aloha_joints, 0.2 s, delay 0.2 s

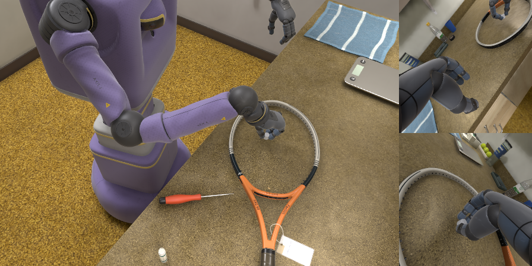R joints 56 32 -38 82 54 -72 -3, 615 -234 39, 0 0 -100, 86 51 0, 7, tips 17 26 106, 26 49 107, 7 49 107. L joints 93 38 -87 95 -106 57 -155, 572 129 120, 0 0 -100, -81 59 0, 44, tips 17 -10 106, 26 -70 107, 7 -70 107. Torso joints 367. Camera 606 -848 777, -19 59 -78, 95 30 0
[1.622, 0.666, -1.522, 1.653, -1.847, 0.998, -2.714, 0.53, 0.017, -0.010, 0.106, 0.026, -0.070, 0.107, 0.007, -0.070, 0.107, 0.970, 0.567, -0.666, 1.430, 0.937, -1.251, -0.055, 0.08, 0.017, 0.026, 0.106, 0.026, 0.049, 0.107, 0.007, 0.049, 0.107, 0.367]

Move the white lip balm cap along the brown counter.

[1.622, 0.666, -1.522, 1.653, -1.847, 0.998, -2.714, 0.54, 0.017, -0.010, 0.106, 0.026, -0.070, 0.107, 0.007, -0.070, 0.107, 1.037, 0.440, -0.722, 1.472, 0.861, -1.326, 0.060, 0.00, 0.017, 0.034, 0.104, 0.026, 0.043, 0.104, 0.007, 0.046, 0.105, 0.367]
